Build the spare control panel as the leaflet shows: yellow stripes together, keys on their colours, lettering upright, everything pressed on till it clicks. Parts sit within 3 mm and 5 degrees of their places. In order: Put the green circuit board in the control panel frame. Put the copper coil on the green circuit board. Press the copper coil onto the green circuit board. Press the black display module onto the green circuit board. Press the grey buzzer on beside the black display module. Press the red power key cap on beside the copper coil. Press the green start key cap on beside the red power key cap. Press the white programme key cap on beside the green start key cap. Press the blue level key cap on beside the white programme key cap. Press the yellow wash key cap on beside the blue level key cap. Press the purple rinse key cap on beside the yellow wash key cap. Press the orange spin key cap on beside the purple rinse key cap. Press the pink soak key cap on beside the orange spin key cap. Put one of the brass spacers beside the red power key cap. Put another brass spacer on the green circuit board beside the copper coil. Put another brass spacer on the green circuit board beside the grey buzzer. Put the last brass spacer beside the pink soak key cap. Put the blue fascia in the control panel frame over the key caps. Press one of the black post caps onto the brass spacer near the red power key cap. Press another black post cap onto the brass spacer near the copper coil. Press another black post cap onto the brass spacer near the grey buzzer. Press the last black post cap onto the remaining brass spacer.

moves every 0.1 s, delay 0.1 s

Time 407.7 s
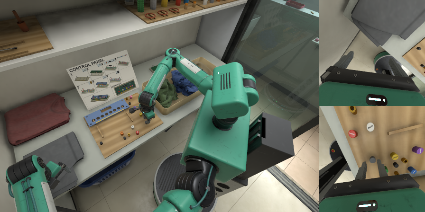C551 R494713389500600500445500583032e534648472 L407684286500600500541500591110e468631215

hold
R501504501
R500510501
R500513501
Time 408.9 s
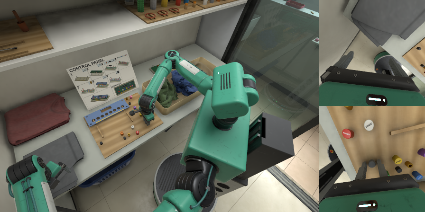C551 R494720390500600500445500583032e534652472 L407684286500600500541500591110e468631215

hold
hold
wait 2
R502487501
R501473501
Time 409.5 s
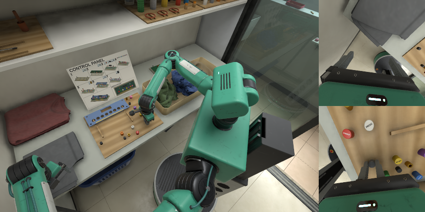C551 R494720389500600500445500583021e534652472 L407684286500600500541500591110e468631215

R500458503e504476503
R499450506e506471503
R496448515e512472506
R492453525e518477510
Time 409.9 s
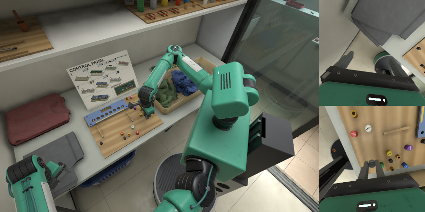C551 R493702391500600500445500583021e536643473 L407683286500600500541500591110e468630215

R488466537
R484479547
R482491552
R481496554
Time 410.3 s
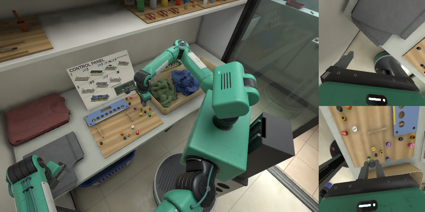C551 R487690407500600500445500583021e545636478 L407684286500600500541500591110e468630215

R482500554
R484500555
R486500556
R489499556
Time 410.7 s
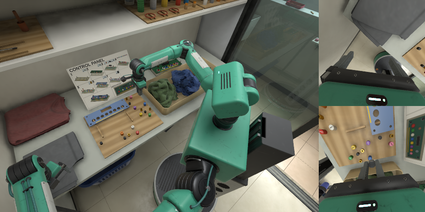C551 R479689430500600500445500583021e554639483 L407684286500600500541500591110e468630215

R492500557e516501506
R496500557e517501506
R501499557e518502506
R506499557e519502506
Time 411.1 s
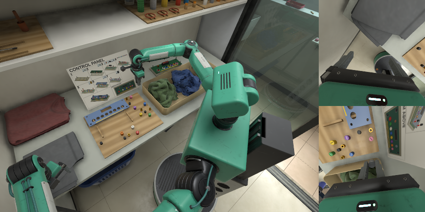C551 R476690451500600500445500583021e562640486 L407684287500600500541500591110e468630215

R512499556
R518500555
R523501553
R526502551
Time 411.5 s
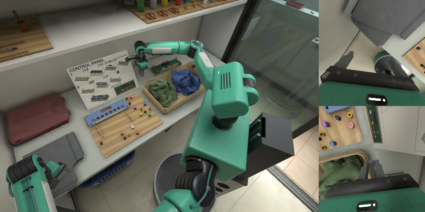C551 R480690474500600500445500583021e572641489 L407683287500600500541500591110e468630215

R529503550
R531504548
R533505547
R535506545e525502502
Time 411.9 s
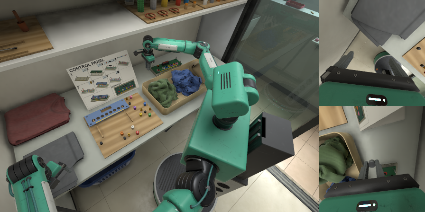C551 R492691498500600500445500583021e584643492 L407683287500600500541500591110e468630215

R537506544e525500501
R537506543
R538507542
R539507542
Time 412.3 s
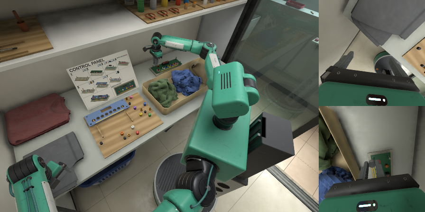C551 R507694517500600500445500583021e596644492 L407683287500600500541500591110e468630215

R540508542
R539507541
R538507541
R538507541
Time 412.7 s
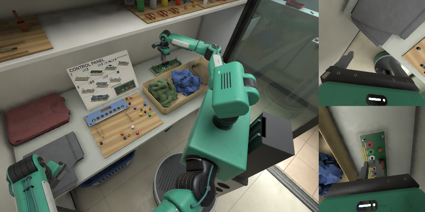C551 R521698532500600500445500583021e606646492 L407683287500600500541500591110e468630215

R539507541
R539508541
R536514538
R531520532
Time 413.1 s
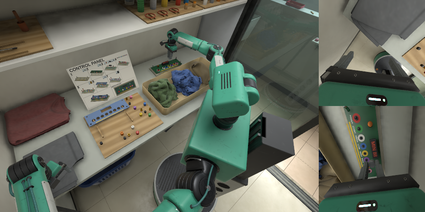C551 R537701550499600500445500583021e610648491 L407683287500600500541500591110e468630215

R520523520
R510521509
R503513502e495499501 Le499500501
hold
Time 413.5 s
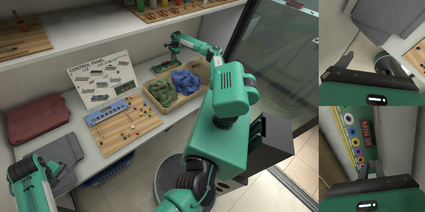C551 R546711560500600500445500583021e609650491 L407683287500600500541500591110e468630215

hold
R500498498
R500499498
R500502499
R500506499
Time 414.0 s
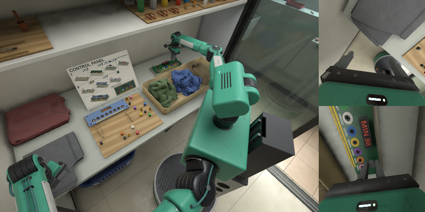C551 R546712560500600500445500583021e609649491 L407683287500600500541500591110e468630215

R500508499
R501507499
R501503499
hold
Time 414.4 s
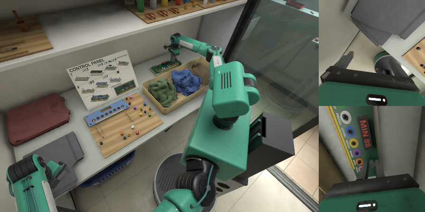C551 R546715560500600500445500583021e609650491 L407683287500600500541500591110e468630215

hold
hold
hold
hold
R500498498
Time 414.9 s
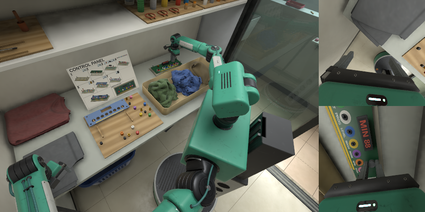C551 R546715560500600500445500583021e609650491 L407683287500600500541500591110e468630215

R500498497
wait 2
R500498499
hold
R500500499
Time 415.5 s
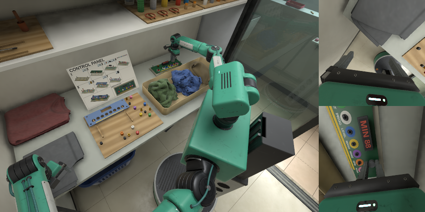C551 R546715560500600500445500583021e609650491 L407683287500600500541500591110e468630215

R500505499
R501508499
R501508499
R501510499
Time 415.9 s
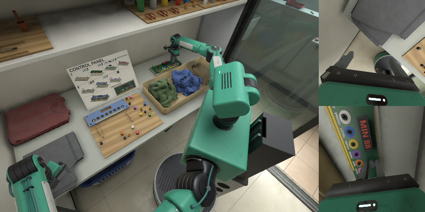C551 R546716560499600501445499583021e609650491 L407683287500600500541500591110e468630215

R501510499
R501508499
R501503499
R501499499
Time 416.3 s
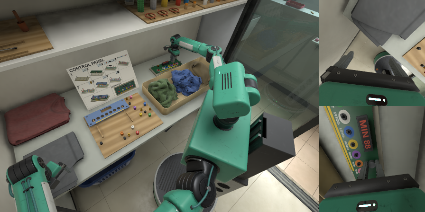C551 R546717560499600501445499584021e609650491 L407684286500600500541500591110e468630215

R501496499
R501494499
hold
hold
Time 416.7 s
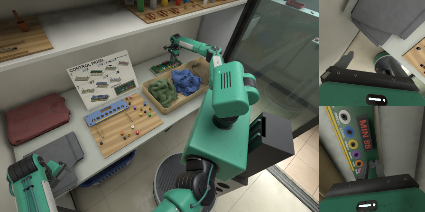C551 R546716560500600500445500583021e609650491 L407683287500600500541500591110e468630215

hold
hold
R501501499
R501504498500500500511
hold
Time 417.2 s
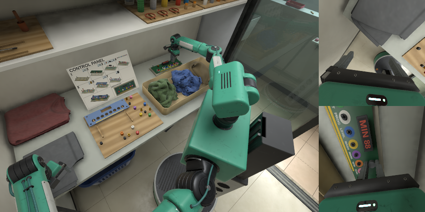C551 R546716560500600500445500583021e609650491 L407683287500600500541500591110e468630215

hold
hold
R500497499
R500487499
R500473499
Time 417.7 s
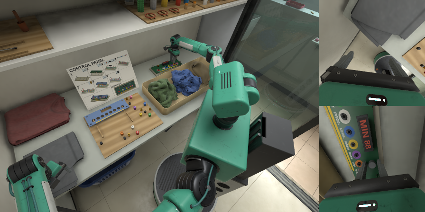C551 R546717560500600500445500583032e609650491 L407683287500600500541500591110e468630215

R498458497500499500500
R494451492500497500500
R483456479500494500500
R473468467500493500500
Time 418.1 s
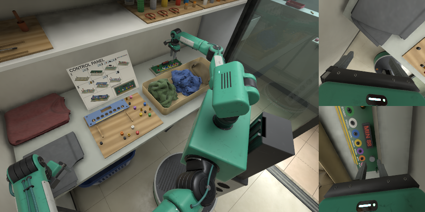C551 R544702558500600500443500582032e610648491 L407683287500600500541500591110e468630215

R465482460500493500500
R463493457500493499500
R462498455499492500500e488496501
R462499455499492500500
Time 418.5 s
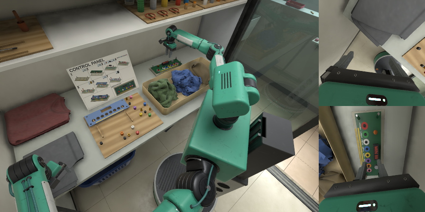C551 R531693543500600501435499576032e609646491 L407683287500600500541500591110e468630215

R462498455499493500500
R462499455500493500500
R462500455500492500500
R462500456500492501497
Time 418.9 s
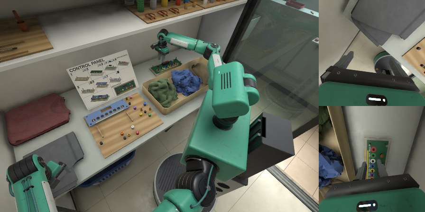C551 R515693525500600500428500569032e603645492 L407683287500600500541500591110e468630215

R463499456499493501500
R463498455499493500500e468496500
R464499454500493500500e466495499
R464499454500492500500e466494497
